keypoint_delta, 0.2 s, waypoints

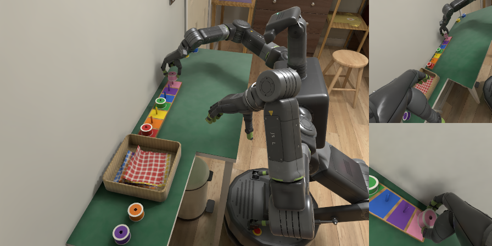R -67 708 1157, 0 100 -1, -96 0 27, 41, tips 15 17 124, 24 73 125, 7 73 126, -10 43 56, -22 41 51. L 134 515 563, 0 100 0, 72 0 -70, 96, tips 15 12 123, 21 -106 124, 4 -106 125, -13 -107 122, -28 -104 102. Base. Camera 1598, 0 67 75, 100 1 0

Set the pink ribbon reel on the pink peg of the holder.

R501529500486500503513500495t501511498i499495499m500493498r500500500l501499501 L500500499 B500500500
